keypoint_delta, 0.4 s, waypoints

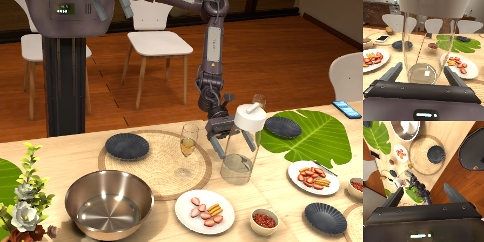R -131 369 1076, 45 89 -5, -67 37 65, 107. L 273 723 1002, 44 34 -83, -88 -1 -47, 110. Camera 813, 7 54 84, 99 -13 0

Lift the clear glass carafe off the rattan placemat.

R503501499493505495500499505 L508506484500499499499499499
